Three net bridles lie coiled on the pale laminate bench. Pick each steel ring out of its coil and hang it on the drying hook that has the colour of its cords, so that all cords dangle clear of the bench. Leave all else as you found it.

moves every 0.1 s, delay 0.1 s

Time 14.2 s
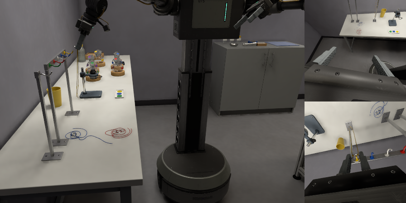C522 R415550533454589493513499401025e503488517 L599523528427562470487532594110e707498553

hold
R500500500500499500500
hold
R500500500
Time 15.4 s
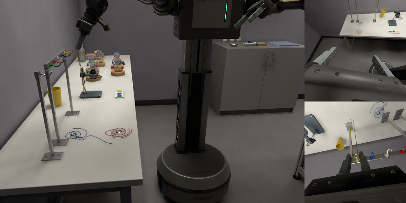C522 R415550534454588493514499401025e503488517 L599523528427562470487532594110e707498553

hold
hold
hold
hold
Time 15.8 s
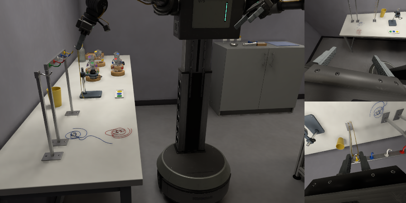C522 R415550534454588493514499401025e503488517 L599523528427562470487532594110e707498553

hold
hold
hold
hold
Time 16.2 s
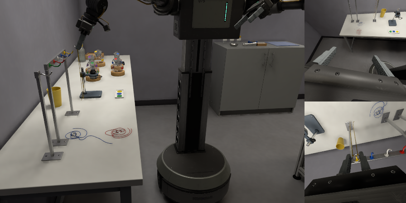C522 R415550534454588493514499401025e503488517 L599523528427562470487532594110e707498553

hold
hold
hold
hold
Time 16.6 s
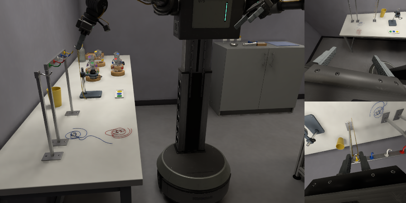C522 R415550534454588493514499401025e503488517 L599523528427562470487532594110e707498553

hold
hold
hold
hold
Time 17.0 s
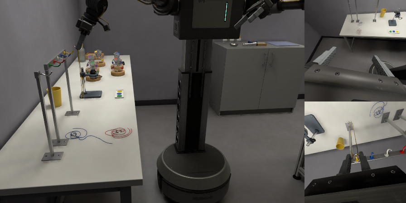C522 R415550534454588493514499401025e503488517 L599523528427562470487532594110e707498553

hold
hold
hold
hold
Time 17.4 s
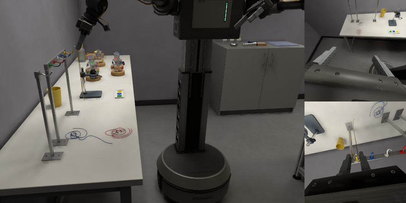C522 R415550534454588493514499401025e503488517 L599523528427562470487532594110e707498553

hold
hold
hold
hold
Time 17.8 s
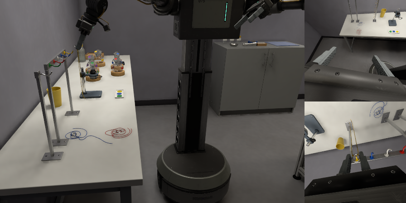C522 R415550534454588493514499401025e503488517 L599523528427562470487532594110e707498553

hold
hold
hold
hold
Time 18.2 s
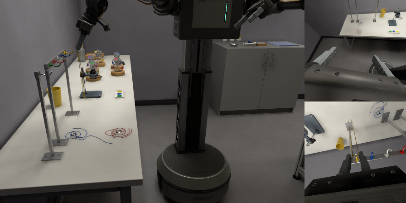C522 R415550534454588493514499401025e503488517 L599523528427562470487532594110e707498553

hold
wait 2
R499501500
R497502500
R495504500
